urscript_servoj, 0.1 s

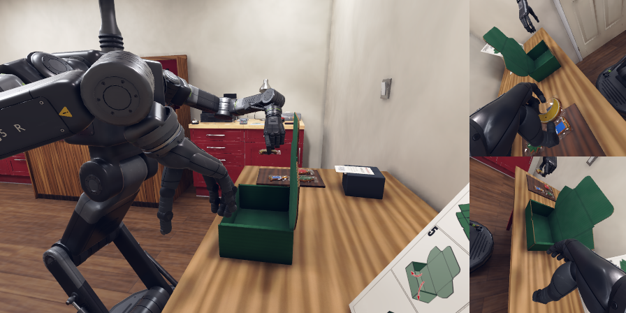R joints 38 66 -28 107 93 -78 -34, 409 -307 997, -3 -5 -100, 45 89 -6, 84, tips 15 -3 124, 21 96 126, 4 97 125, -13 96 122, -27 94 107. L joints 49 60 -45 101 99 -75 -48, 424 254 965, 0 0 -100, -20 98 0, 28, tips 17 -18 107, 17 -76 108, 6 -45 62, -10 -42 56, -22 -42 51. Torso joints 341. Base. Camera 592 -624 1189, -32 91 -25, 95 32 -2
servoj([0.6617, 1.1457, -0.4873, 1.8736, 1.6264, -1.3673, -0.5902]) # right
rq_move(31) # right
set_thumb([0.015, -0.003, 0.124]) # right
set_index([0.021, 0.096, 0.126]) # right
set_middle([0.004, 0.097, 0.125]) # right
set_ring([-0.013, 0.096, 0.122]) # right
set_little([-0.027, 0.094, 0.107]) # right
servoj([0.8492, 1.0488, -0.7894, 1.7697, 1.7231, -1.3015, -0.8414]) # left
rq_move(182) # left
set_thumb([0.017, -0.018, 0.107]) # left
set_index([0.017, -0.076, 0.108]) # left
set_middle([0.006, -0.045, 0.062]) # left
set_ring([-0.010, -0.042, 0.056]) # left
set_little([-0.022, -0.042, 0.051]) # left
set_torso([0.341])
set_base([0.000, 0.000, 0.0000])

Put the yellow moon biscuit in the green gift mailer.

servoj([0.6633, 1.1465, -0.4862, 1.8740, 1.6283, -1.3685, -0.5897]) # right
rq_move(32) # right
set_middle([0.004, 0.096, 0.126]) # right
set_ring([-0.013, 0.097, 0.122]) # right
set_little([-0.027, 0.097, 0.106]) # right
servoj([0.9243, 0.8895, -0.8682, 1.8142, 1.5894, -1.2780, -0.6260]) # left
rq_move(222) # left
set_thumb([0.016, -0.022, 0.106]) # left
set_index([0.017, -0.071, 0.107]) # left
set_ring([-0.011, -0.042, 0.057]) # left
set_torso([0.340])
